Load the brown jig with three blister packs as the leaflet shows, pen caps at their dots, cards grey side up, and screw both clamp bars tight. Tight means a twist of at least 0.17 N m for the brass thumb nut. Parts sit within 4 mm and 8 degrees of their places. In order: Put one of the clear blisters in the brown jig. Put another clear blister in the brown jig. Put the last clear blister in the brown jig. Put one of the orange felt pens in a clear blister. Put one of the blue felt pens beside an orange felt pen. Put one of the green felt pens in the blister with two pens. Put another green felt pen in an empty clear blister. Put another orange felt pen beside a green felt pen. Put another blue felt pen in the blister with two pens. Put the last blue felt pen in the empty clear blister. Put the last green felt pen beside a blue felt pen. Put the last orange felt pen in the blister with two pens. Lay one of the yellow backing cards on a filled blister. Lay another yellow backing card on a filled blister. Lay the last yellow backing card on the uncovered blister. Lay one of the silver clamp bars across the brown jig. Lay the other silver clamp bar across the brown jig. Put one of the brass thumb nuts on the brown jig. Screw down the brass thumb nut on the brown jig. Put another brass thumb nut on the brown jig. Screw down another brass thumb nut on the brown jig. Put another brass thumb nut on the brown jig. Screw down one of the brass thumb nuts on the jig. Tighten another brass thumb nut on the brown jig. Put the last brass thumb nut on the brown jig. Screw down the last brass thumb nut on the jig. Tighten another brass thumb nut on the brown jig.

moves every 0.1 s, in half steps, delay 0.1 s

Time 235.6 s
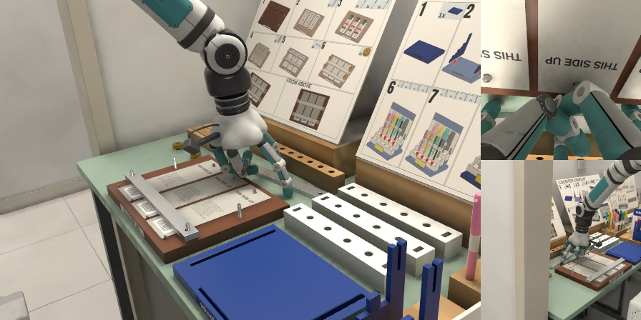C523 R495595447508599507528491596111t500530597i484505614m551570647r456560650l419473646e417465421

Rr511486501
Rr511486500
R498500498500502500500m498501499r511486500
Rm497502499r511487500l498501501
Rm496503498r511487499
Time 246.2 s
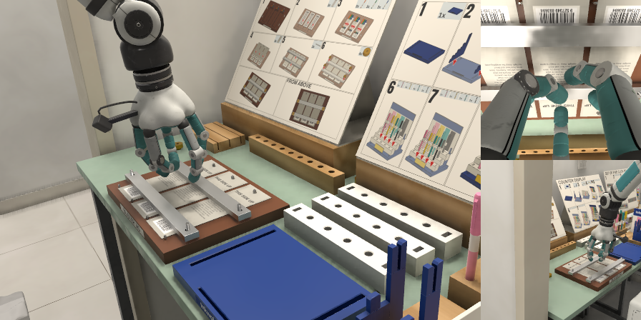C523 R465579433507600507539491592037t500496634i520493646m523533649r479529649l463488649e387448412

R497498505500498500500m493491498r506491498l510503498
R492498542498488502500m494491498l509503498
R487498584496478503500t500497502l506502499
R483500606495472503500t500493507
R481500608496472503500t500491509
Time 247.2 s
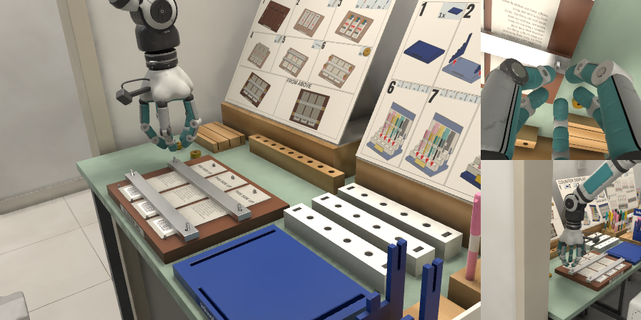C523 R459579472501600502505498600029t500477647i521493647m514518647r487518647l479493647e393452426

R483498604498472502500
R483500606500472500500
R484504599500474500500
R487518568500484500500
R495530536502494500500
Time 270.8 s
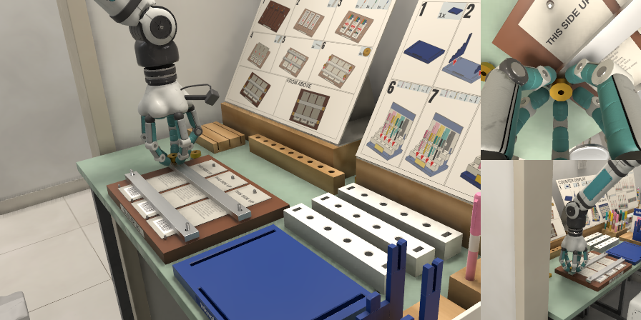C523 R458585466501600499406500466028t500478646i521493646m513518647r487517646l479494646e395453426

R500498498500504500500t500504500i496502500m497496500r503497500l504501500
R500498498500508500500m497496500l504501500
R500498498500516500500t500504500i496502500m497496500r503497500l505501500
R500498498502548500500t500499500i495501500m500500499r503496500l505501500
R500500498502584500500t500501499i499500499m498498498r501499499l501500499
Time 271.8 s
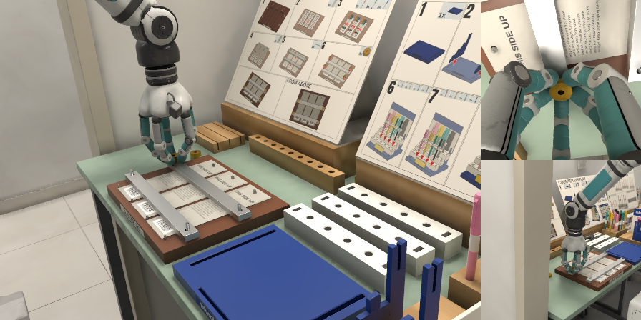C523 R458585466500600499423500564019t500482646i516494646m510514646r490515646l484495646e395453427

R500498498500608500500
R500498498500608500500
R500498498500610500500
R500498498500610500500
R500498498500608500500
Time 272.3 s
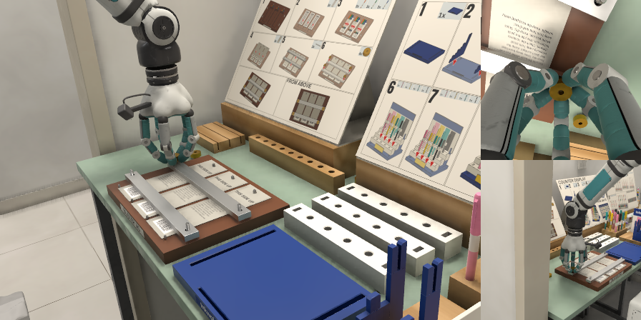C523 R458586466499600499514501599019t500482646i516494646m510514646r490515646l484495646e396453427

R500498498500608500500
R500496498500610500500
R500496498500610500500
R500498498500608500500i490506494r504489494l512502494
R498498498500606500500
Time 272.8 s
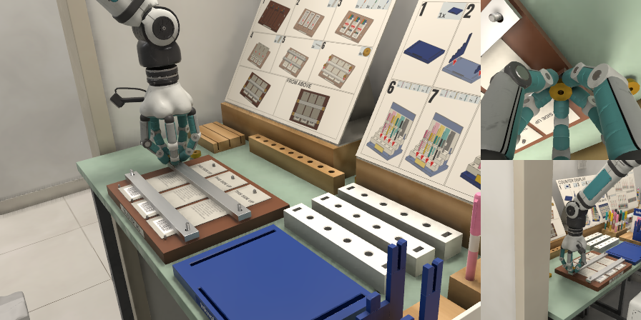C523 R458586466499600500591501541019t500482646i516494646m510514646r490514646l484495646e396453426

R498496498500604500500
R500496498500604500500
R500498498500604500500m495489494
R498496498500604498500
R498496498500604500500
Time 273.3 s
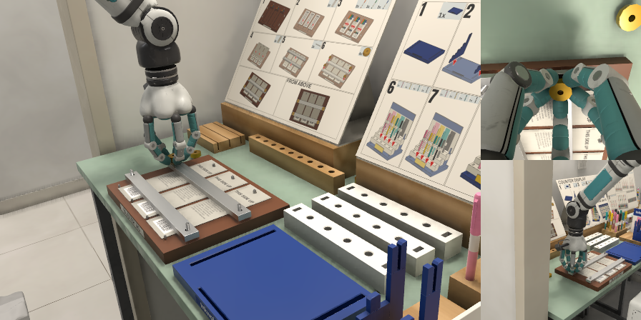C523 R458586466500600501585501448019t500482646i516495646m510514646r489514646l484494646e395453426

R498498498500604500500
R500496498500604500500
R500496498500604500500
R500496498500604500500l512504493
R500496498500604500500
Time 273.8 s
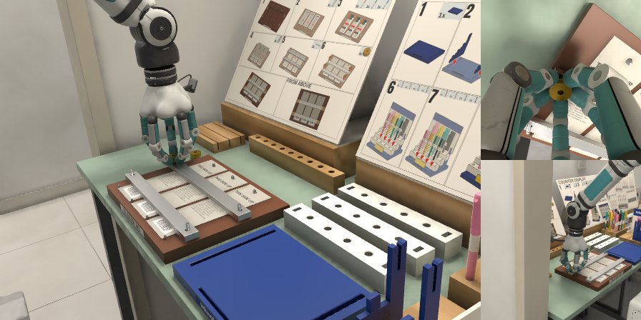C523 R458586466500600501506501400019t500482646i516495646m510514646r489514646l484494646e395453426

R500496498500604500500
R500496498500604500500
R500496498500578498500
R500496498500536498500
Ri490504494m496489494
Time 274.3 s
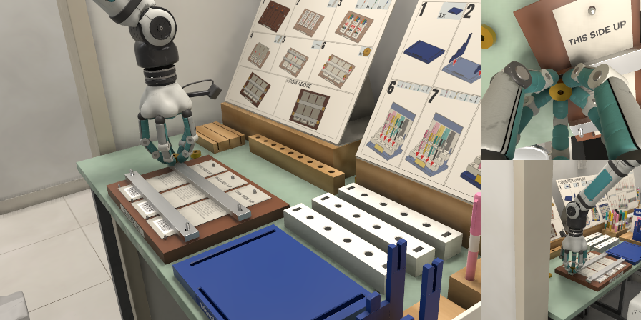C523 R458586466501600500430501428019t500482646i516495646m510514646r489514646l484494646e395453426

hold
R500496498500500500500
hold
Rt500506497i493503496m497492496r504493496l508503495
Rt500502499i498501499m499498499r501498499l502501499
R500496498500496500500t500499500i501500500m500501500r499500500l499500500
R500496498500492500500r499500500
R500498498500482500500t500499500i501500500m501500500r499500500
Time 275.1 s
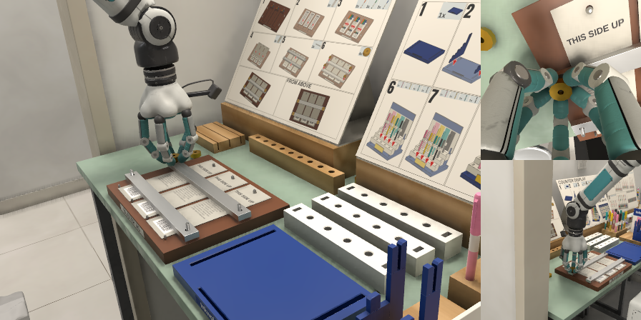C523 R458585466501600500431501428022t500480646i518494646m510516647r489515646l482494647e395453426

R500498498500448500500t500499500m501500500r500501500l499500500
R500498498500414502500t500498499i502499499m502501499r499501499l498499499
R500498498500398502500
R499500496502396500500t500499500i501499500
R497500496502396500500
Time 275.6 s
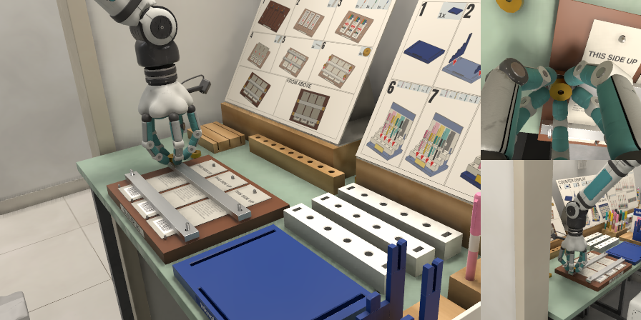C523 R459585466501600500489500401026t500478646i519494645m512517646r487516646l480493646e395453426

R498498498500396500500
R500498498500396500500r500501501l499500501
R500498498500396500500i501500501m501501501
R500498498500396500500
R500498498500396500500i501500500
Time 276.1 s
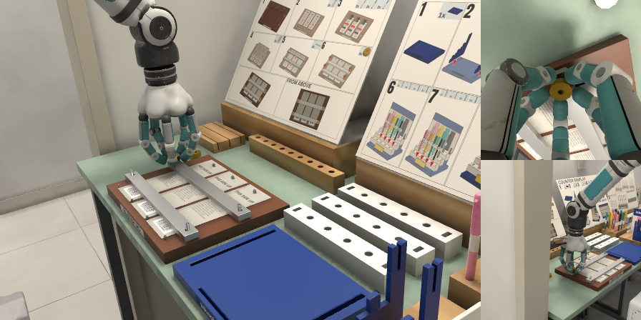C523 R458585466500600501575500434027t500478646i520493647m513518646r487517647l479493647e395453426

R500498498500396502500
R500498498500396502500
R500498498500396500500
R500498498500396500500
R500498498500394500500
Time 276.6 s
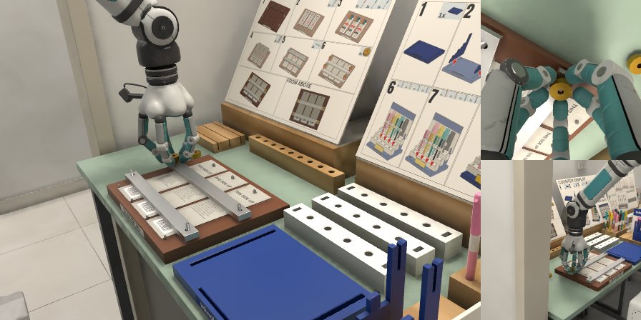C523 R458585466499600500597501525028t500478646i521493646m513518647r487517647l479493647e395453426

R500500498500392500500
R500498498502392500500
R500498498502392500500
R500498498500390500500
R500498498500390500500
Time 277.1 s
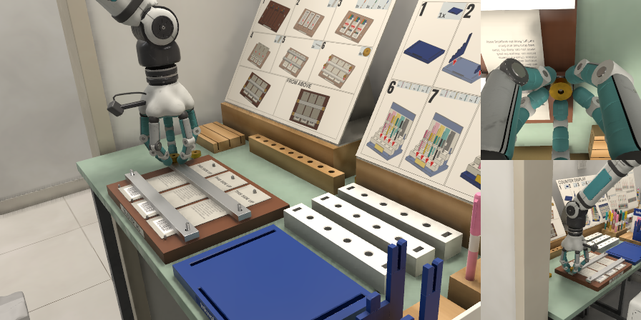C523 R458585466499600500531500595028t500478646i521493646m513518647r487517647l479493647e395453426

R500498498500392500500
R500498498500392500500
R498498498500392500500
R500498498500394500500
R500498498500396500500
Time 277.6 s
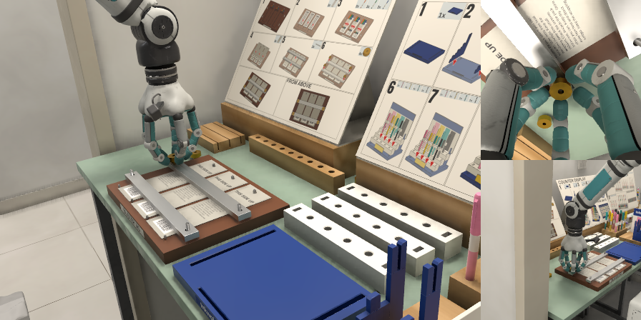C523 R458585466500600499436501577028t500478646i521493646m513518647r487517647l479493647e395453427

R500498498500396500500
R499498496502396500500
R499498496502396500500
R499500496500396500500
R498500498500422500500
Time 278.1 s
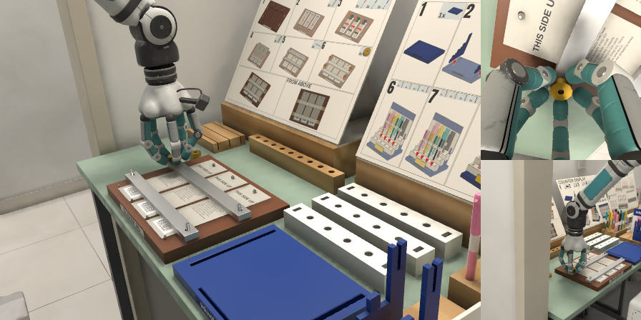C523 R459585466501600500400501491028t500478646i521493646m513518647r487517647l479493647e395453426

R498498498500464500500
hold
R500498498
Rm499499500
Rt500503500i497501500m497496500r503497500l504501500
R500498498500502500500t500504500i496502500m497495499r503496500l505502500
R500498498500506500500t500504500m496495499r503496500l505502500
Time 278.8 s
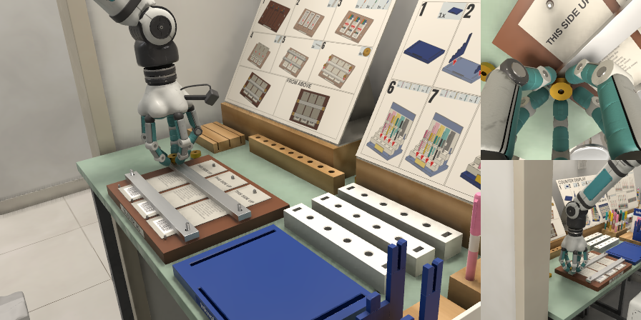C523 R458585466501600499406501466026t500479646i521493646m512517647r487517647l479493647e395453426

R500498498500508500500t500504500i495502500m499499499r503496500l505502500
R500500498500534500500t500501499i498501498m498497498r502497498l503501498
R500500498500572500500t500504497i493502496m495493495r505494495l508502495
R499500496500596500500t500507496i489503494m491489493r507490493l512503493
R499498496500604500500t500508496i488504494r507489493l513503493
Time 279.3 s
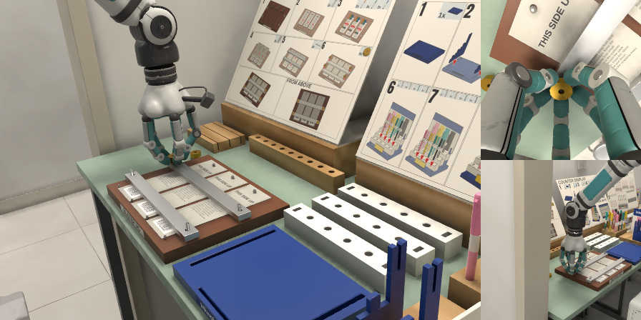C523 R458585466500600499400500494020t500482646i518494646m512515647r490514647l483495647e395453427

R500498498500604500500i489504494r506490494
R500498498500606500500
R500496498500608498500m491491494
R500496498500610498500
R500498498500610500500
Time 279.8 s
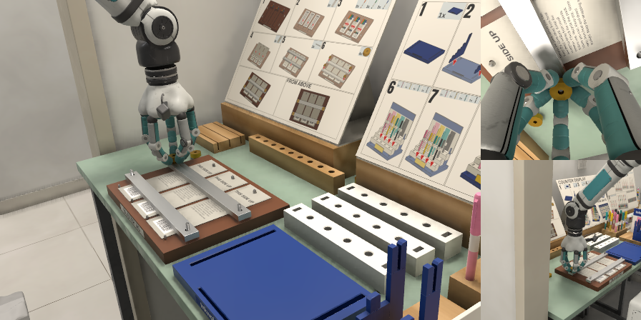C523 R458585466500600499439501579019t500482646i517494646m511514646r490514646l483494647e395453427

R500498498500608500500
R500496498500608500500
R500496498500610500500
R499498496500610500500
R500496498500608500500
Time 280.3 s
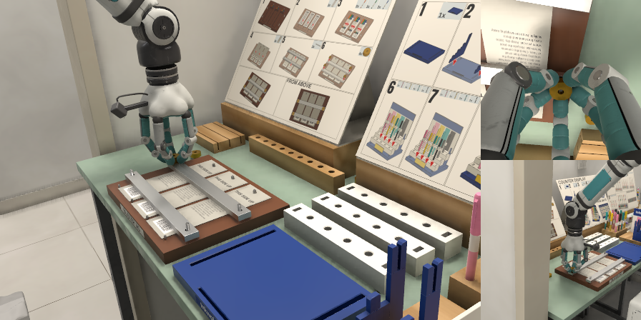C523 R458586466499600499535501594019t500482646i517495646m511514646r490514646l483494647e396454427

R500496498500608500500
R500498498500608500500
R498496498500608498500
R498496498500606498500
R500496498502604500500
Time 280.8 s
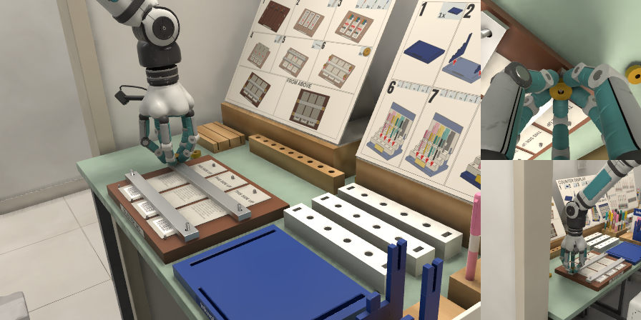C523 R458586466499600500598501520019t500483646i517495646m511514647r490514646l483494647e396453426

R500496498502604500500
R500496498500604500500
R498496498500604500500
R500496498500604500500
R500496498500604500500
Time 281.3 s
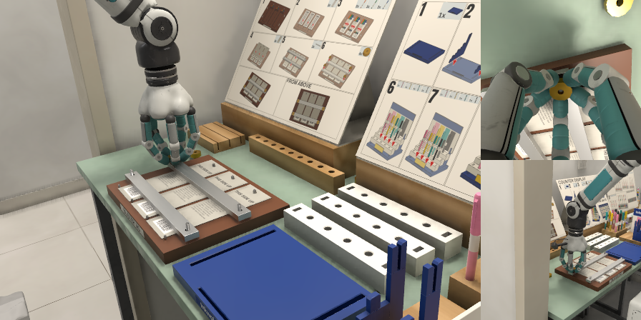C523 R458586466500600501572501431019t500483646i517495646m511514647r490514646l483494647e395453426

R500496498500604500500
R500496498500604500500
R500496498500604500500
R500496498500604498500
R500496498500604498500i489503494m491491493r507491494l512505493
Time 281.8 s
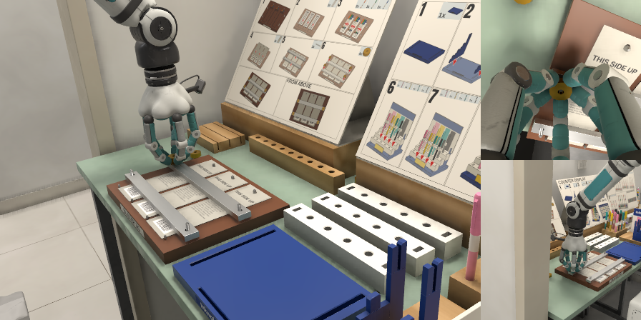C523 R458586466500600500484501401019t500483646i517495646m511514647r490514646l483494647e395453426

R500496498500592500500
R500496498500554500500
hold
hold
hold
